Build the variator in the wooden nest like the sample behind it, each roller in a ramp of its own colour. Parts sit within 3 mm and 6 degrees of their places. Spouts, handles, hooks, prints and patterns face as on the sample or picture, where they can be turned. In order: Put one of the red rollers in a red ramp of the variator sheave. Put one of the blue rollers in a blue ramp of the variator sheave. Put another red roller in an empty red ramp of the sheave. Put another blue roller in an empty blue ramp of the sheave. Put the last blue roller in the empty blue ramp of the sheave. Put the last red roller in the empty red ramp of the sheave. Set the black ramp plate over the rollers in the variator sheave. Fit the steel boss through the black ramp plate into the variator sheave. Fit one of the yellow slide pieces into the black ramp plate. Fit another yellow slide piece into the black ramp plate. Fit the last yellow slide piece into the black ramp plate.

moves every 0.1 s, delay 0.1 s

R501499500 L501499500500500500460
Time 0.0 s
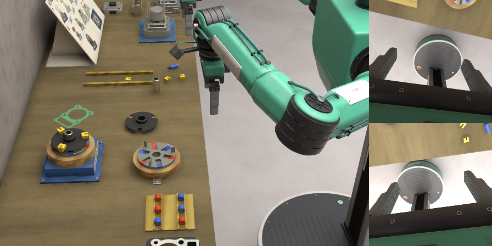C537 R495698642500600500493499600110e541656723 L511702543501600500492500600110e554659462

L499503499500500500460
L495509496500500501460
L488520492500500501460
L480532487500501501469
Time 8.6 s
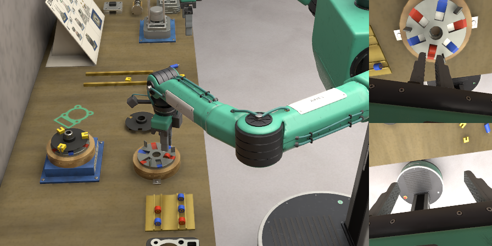C537 R495698643500600500493500600110e541656723 L481750553500600500527500596017e537683477

L515496448500486500500e528495464
L516502444500485500500e532499463
L515510448500486500500
L512519460499489500500
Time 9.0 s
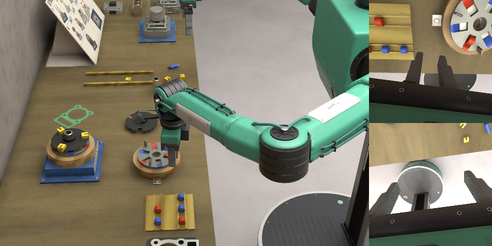C537 R495698642500600501493499600110e541657723 L487750531500600500507500600026e551682461

L509526473499492500500
L505524486
L502517495500499500500
L501508499
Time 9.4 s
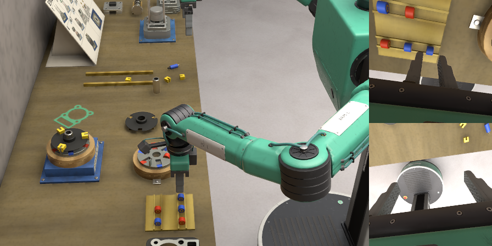C537 R495698642500600501493499600110e541657723 L490760521500600500497500600026e555687457

hold
hold
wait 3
L500499501
hold
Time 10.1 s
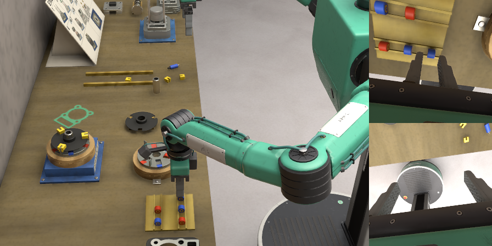C537 R495698642500600501493499600110e541657723 L490761521500600500497500600026e555687457

hold
hold
L503506501
L505512501
L505514501
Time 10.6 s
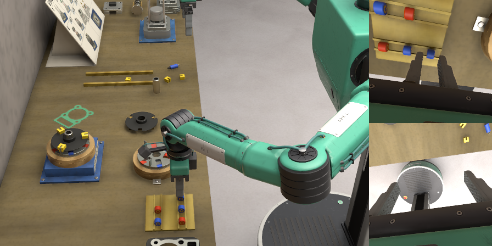C537 R495698642500600501493499600110e541657723 L490763521500600500497500600026e555688457

L502511500500500500492
L501506500
hold
hold
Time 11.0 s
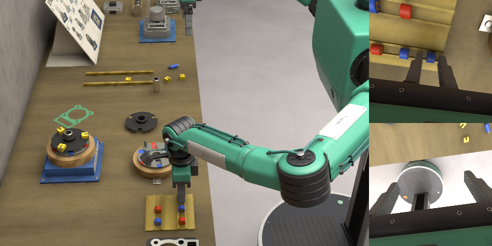C537 R495698642500600501493499600110e541657723 L491767521500600500497500600026e555690457

hold
hold
L501499500500500500492
hold
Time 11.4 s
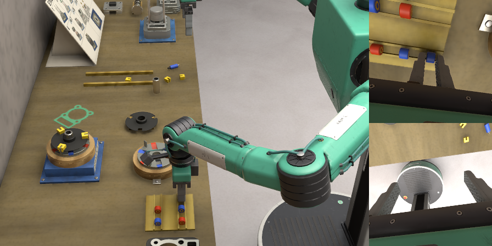C537 R495698642500600501493499600110e541657723 L491767521500600500497500600013e555690457

hold
hold
L501498500500499500496
L501491500
L500482501500500500500e498490502
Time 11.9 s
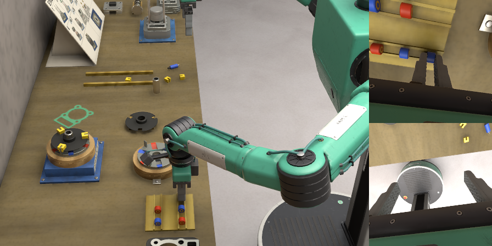C537 R495698642500600501493499600110e541657723 L491766521500600500496500600013e555689457

L497469506500502500500
L493459513500504500500
L484463527500506500500
L475472541500509500500e467489533
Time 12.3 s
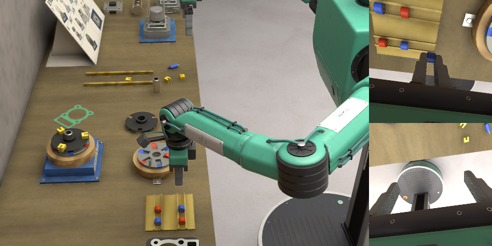C537 R495698642500600501493499600110e541655723 L487751527500600500502500600013e551683460

L469485550500512500500e461493543
L467494554500513500500e460499550
L468500554500513501500e462504554
L470502551500513501500e469505551
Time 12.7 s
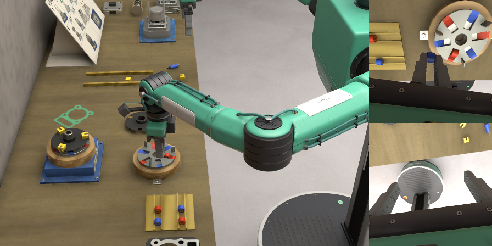C537 R495698642500600501493499600110e541656723 L473748550501600500520500598013e534682481

L477508538500510501500e477509542
L485513524500506501500e485509529
L493518511
L498515502
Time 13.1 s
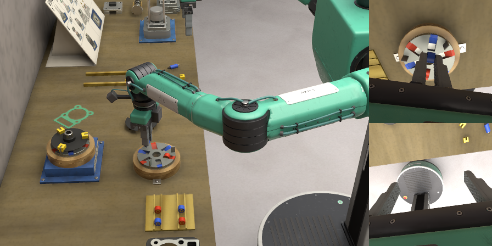C537 R495698643500600500493500600110e541656723 L465753562501600499530500595013e528685494

L501510499
hold
hold
hold
hold
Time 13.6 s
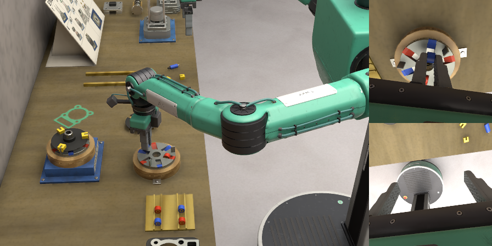C537 R495698643500600500493500600110e541656723 L465756562500600500530500595013e528686494

hold
L501499498
hold
hold
hold
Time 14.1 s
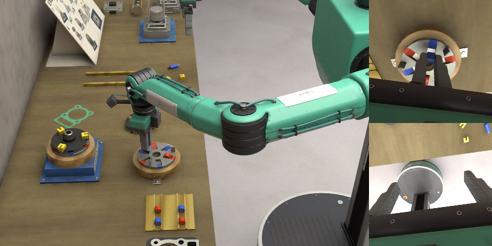C537 R495698643500600500493500600110e541656723 L465756562500600500530500595013e528686494

L501500500
L502502500
L502504500
L501505499
L501505499
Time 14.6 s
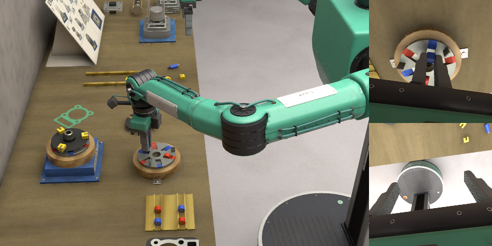C537 R495698643500600500493500600110e541656723 L465758562500600499530500595013e528687494

L501505500
L501505500
L501505500
L501503499
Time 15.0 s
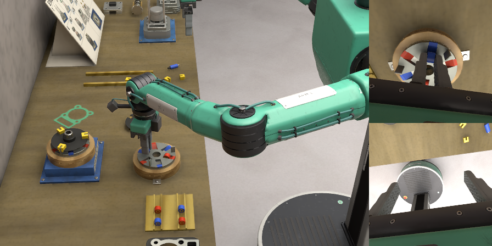C537 R495698643500600500493500600110e541656723 L465760562500600500530500595013e528689494

L501501499
hold
hold
L501499500500500500510
L501499500500500500504
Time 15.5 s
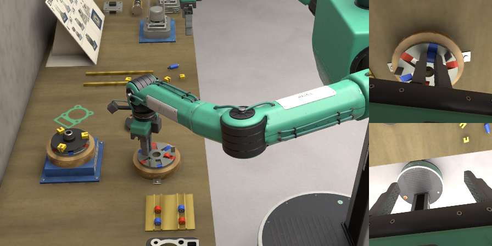C537 R495698643500600500493500600110e541656723 L465761562500600500530500595013e528689494

hold
hold
L501498499
L501494499
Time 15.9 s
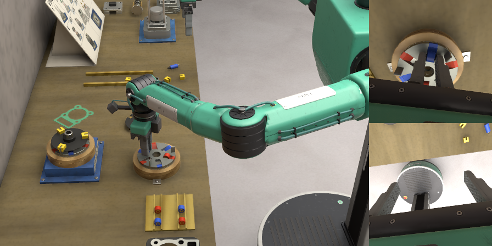C537 R495698643500600500493500600110e541656723 L465761562500600500530500595017e528689494

L501487499
L502480499
L502475497e500486498
L504478486500498500500
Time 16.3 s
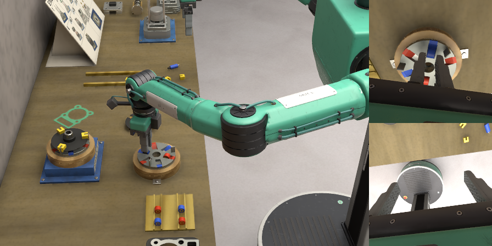C537 R495698643500600500493500600110e541656723 L466755562500600500530500595017e528685493

L506483473500495500509
L508490457500492500500
L510494445500490500500
L512498440500489500500e525497461
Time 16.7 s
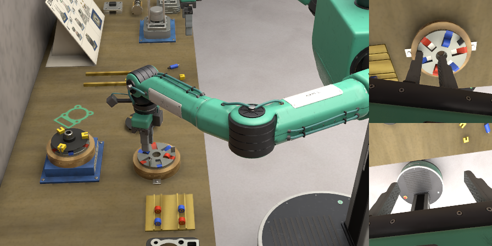C537 R495698643500600500493500600110e541656723 L468748548500600499522501598026e535683480

L512500440500489500500
L511502441500489500500
L511506443500489500500
L509517453500491499500e520507478
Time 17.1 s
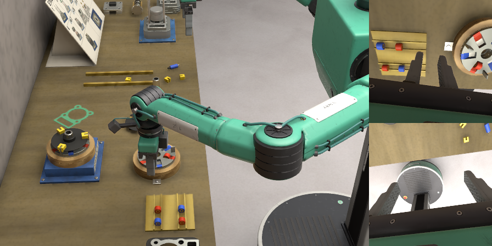C537 R495698642500600500493500600110e541657723 L472749522500600500505500600026e547683464

L507527467500494499500e512509488
L504526482500497500500
L502520492
L500509499
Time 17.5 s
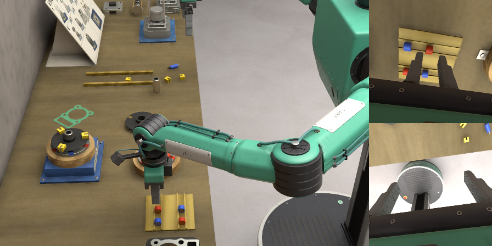C537 R495698642500600501493499600110e541656723 L474759509501600500497500600026e551687460

hold
hold
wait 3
L501499501
L501499502
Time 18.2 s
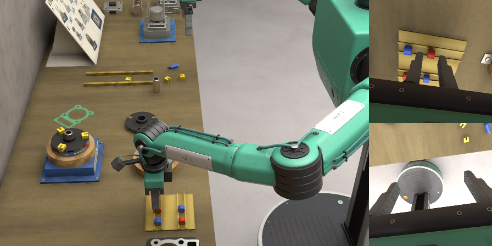C537 R495698642500600501493499600110e541656723 L474761509501600500497500600026e551687460

hold
hold
hold
L504506500
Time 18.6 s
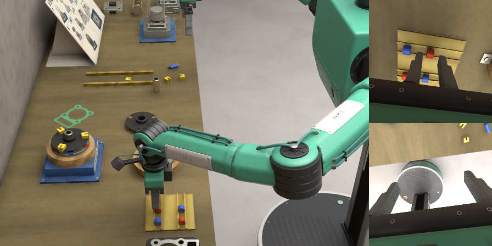C537 R495698642500600501493499600110e541656723 L474761510501600500497500600026e551687460

L506512500499499500500
L505513500
L502510501500500500492
L501506501
